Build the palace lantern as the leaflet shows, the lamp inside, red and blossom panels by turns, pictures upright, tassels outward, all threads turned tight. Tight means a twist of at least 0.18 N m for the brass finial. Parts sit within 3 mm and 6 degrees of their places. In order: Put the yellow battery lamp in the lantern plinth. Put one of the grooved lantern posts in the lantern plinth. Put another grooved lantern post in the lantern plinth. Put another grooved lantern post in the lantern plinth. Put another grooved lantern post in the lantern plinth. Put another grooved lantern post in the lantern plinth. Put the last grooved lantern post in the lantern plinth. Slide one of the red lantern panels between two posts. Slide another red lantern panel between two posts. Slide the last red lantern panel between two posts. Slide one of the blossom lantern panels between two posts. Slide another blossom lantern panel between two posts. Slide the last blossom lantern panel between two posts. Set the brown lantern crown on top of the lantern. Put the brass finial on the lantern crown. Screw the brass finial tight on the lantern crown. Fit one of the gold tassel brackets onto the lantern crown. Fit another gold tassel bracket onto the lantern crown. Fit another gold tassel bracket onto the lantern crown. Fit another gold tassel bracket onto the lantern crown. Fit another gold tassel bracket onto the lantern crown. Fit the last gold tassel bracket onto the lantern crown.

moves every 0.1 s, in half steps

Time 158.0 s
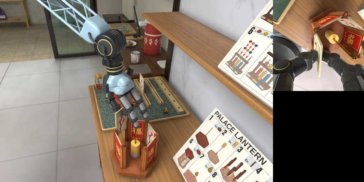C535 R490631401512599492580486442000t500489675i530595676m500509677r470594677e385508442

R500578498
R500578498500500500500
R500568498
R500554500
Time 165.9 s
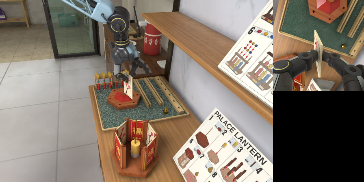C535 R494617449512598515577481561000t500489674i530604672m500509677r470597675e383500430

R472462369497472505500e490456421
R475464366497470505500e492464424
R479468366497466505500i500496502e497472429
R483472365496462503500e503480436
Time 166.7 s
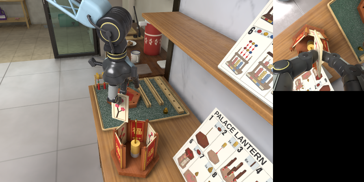C535 R490608393502599514532486594000t500489674i530597676m500509677r470594677e384489402

R540504377492458491500
R552510397492468489500
R553514421494478487500e543518490
R542518452494488489500
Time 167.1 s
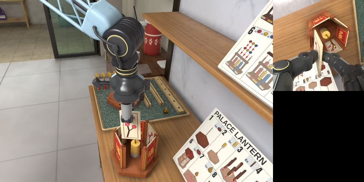C535 R500610373507599511510488599000t500489674i530597676m500509677r470594677e394492396

R526522475497494492500
R512516490
hold
hold
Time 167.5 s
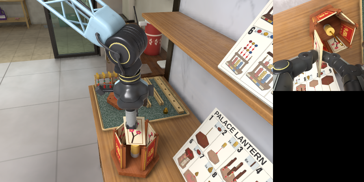C535 R502613371509599510509489599000t500489674i530597676m500509677r470594677e397494396

hold
R494500501502502500500
R488502502504502499500
R490504502
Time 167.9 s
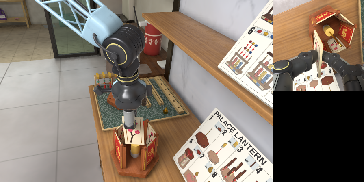C535 R501613371510599511510488599000t500489674i530597676m500509677r470594677e396493396

R496508501
R500514500
R498516500
R498514500
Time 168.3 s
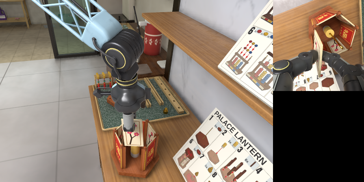C535 R501616371510599512510487599000t500489674i530597676m500509677r470594677e397494396

R500512500
R500510500
R498508500
R500508500500500502500
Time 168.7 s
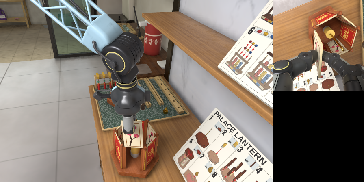C535 R501618371510599512510487599000t500489674i530597676m500509677r470594677e397494396

R504512499501500506500
R510518498502500510500
R514520499502500512500
R508514499502500510500
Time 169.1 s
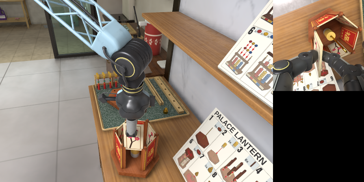C535 R503621371503599513511487599000t500489674i530597676m500509677r470594677e403498396

hold
hold
hold
R502518500
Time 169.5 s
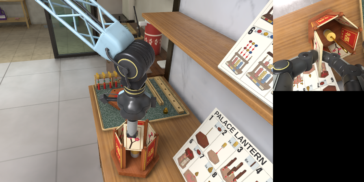C535 R503622371502599513511487599000t500489674i530597676m500509677r470594677e405499396

R504536499
R502558500500500502500
R502568500e534526508
R500578500500500500500e536530510
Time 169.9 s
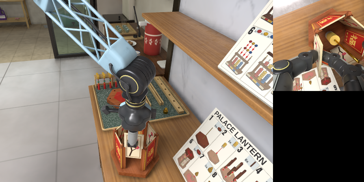C535 R503635371501599513511487599000t500489674i530597676m500509677r470594677e411503397

R500578502e536528506
R500568500e531524502
R500556500
R500540500
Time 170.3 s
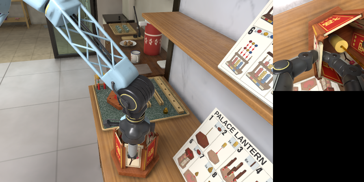C535 R503648371501599513511487599000t500489674i530597676m500509677r470594677e418509398

R500528500
R500514500
hold
hold
R500502500t500518492m500470484
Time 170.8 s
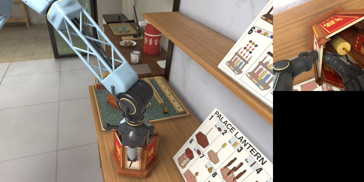C535 R503651371501599513510487599000t500489674i530597676m500510677r470594677e419510398

R500500500t500506498m500489496
R500498500t500499500m500499500
Rm500501500
Rt500500499
Rt500500499m500500499
R500496500t500497499m500502499
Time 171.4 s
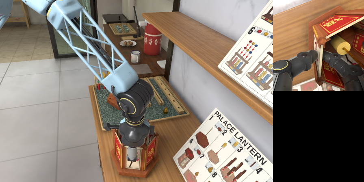C535 R503650371501599513510487599002t500487674i530597676m500512677r470594677e419510398

R500490500t500492500i500509495m500507499r500510495
R500474500t500486501i500516490m500512500r500517491
R500456500t500486502i500516490m500513501r500519489
R498438502t500487501i500516489m500512501r500516489
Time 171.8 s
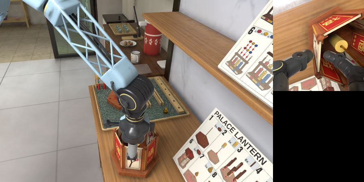C535 R503645371501599513511487599024t500476675i530610668m500523677r470610669e417508398

R494428503500498500500t500488501i500513491m500511501r500512491e462472505
R483434509498494500500t500488500i500509492m500512500r500510492
R473450519498490502500t500491500i500505495m500509500
R469468540498486502500t500494500r500503497
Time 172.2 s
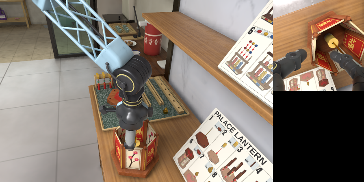C535 R500632373501599512507487599051t500462676i530622658m500536678r470623658e408501398

R471480562498480502500
R471488595496472503500r500501499
R471492617497466505500i500501500r500504496
R475494629497464505500r500504496e473496544
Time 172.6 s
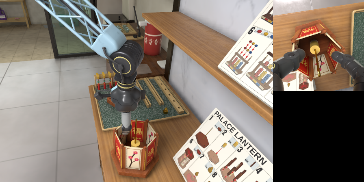C535 R494629391497599510488489599055t500460676i530625656m500538678r470622659e400498403

R477498630497464505500e480502546
R482502633497462505500r500504496e486508547
R486506635498460502500e494512546
R490510636498460502500e501518549
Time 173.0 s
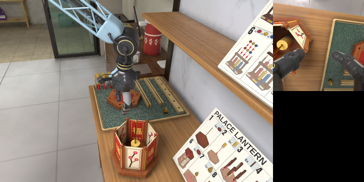C535 R490629419492600506462491592055t500460676i530625657m500538678r470622660e397499412

R494514633496458503500e507524552
R500518632496456503500e514532554
R504522633496454503500e519540558
R508526633496454503500e523546561
